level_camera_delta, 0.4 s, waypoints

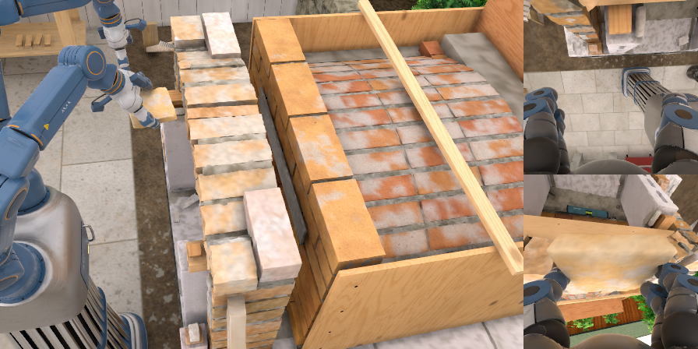R -207 833 855, 46 81 35, -38 -18 91, 89, tips 0 -58 116, 15 58 118, -15 49 118. L -325 929 1155, 16 99 4, 22 0 -98, 115, tips 0 72 115, 15 -70 117, -15 -70 117. Camera 1513, 7 78 62, 100 -9 0

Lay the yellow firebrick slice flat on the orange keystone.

R598494521500500500485t500526499i499478500m499476496 L501500500500500500500t500500500i500500500m500500500
